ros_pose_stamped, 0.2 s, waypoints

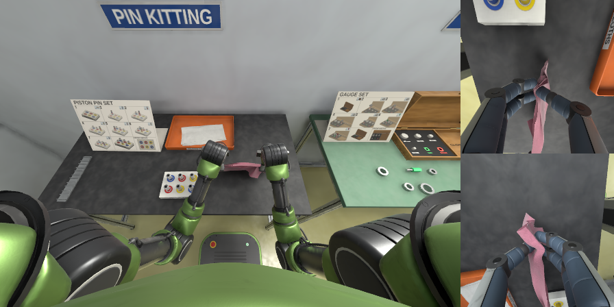R 451 -160 987, 0 0 -100, -99 11 0, 0, tips 0 -8 145, 12 4 147, -12 4 148. L 460 46 987, 0 -1 -100, 100 -7 0, 0, tips 0 6 141, 12 -8 144, -12 -8 144. Base. Head 0 57. Camera 102 -1 1655, 54 0 -84, 0 -100 0
right_pose: {position: {x: 0.4505, y: -0.1598, z: 0.9871}, orientation: {x: 0.666, y: -0.746, z: 0.002, w: 0.000}}
right_gripper: {position: 0.0000}
right_thumb: {thumb_x: 0.0000, thumb_y: -0.0075, thumb_z: 0.1453}
right_index: {index_x: 0.0115, index_y: 0.0044, index_z: 0.1472}
right_middle: {middle_x: -0.0115, middle_y: 0.0041, middle_z: 0.1476}
left_pose: {position: {x: 0.4602, y: 0.0458, z: 0.9867}, orientation: {x: 0.732, y: 0.682, z: 0.000, w: 0.003}}
left_gripper: {position: 0.0000}
left_thumb: {thumb_x: 0.0000, thumb_y: 0.0060, thumb_z: 0.1412}
left_index: {index_x: 0.0115, index_y: -0.0084, index_z: 0.1444}
left_middle: {middle_x: -0.0115, middle_y: -0.0077, middle_z: 0.1442}
base: {forward: 0.0000, left: 0.0000, turn_left: 0.000}
head: {pan: -0.001, tilt: 1.000}

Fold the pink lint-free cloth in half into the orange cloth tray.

right_pose: {position: {x: 0.4668, y: -0.1101, z: 1.0582}, orientation: {x: 0.666, y: -0.746, z: 0.002, w: 0.001}}
right_gripper: {position: 0.0004}
right_thumb: {thumb_x: 0.0000, thumb_y: 0.0182, thumb_z: 0.1304}
right_index: {index_x: 0.0115, index_y: -0.0171, index_z: 0.1353}
right_middle: {middle_x: -0.0115, middle_y: -0.0181, middle_z: 0.1350}
left_pose: {position: {x: 0.4739, y: 0.0961, z: 1.0574}, orientation: {x: 0.701, y: 0.713, z: -0.002, w: 0.001}}
left_thumb: {thumb_x: 0.0000, thumb_y: -0.0091, thumb_z: 0.1331}
left_index: {index_x: 0.0115, index_y: 0.0050, index_z: 0.1380}
left_middle: {middle_x: -0.0115, middle_y: 0.0049, middle_z: 0.1386}
base: {forward: 0.0004, left: 0.0006, turn_left: 0.000}
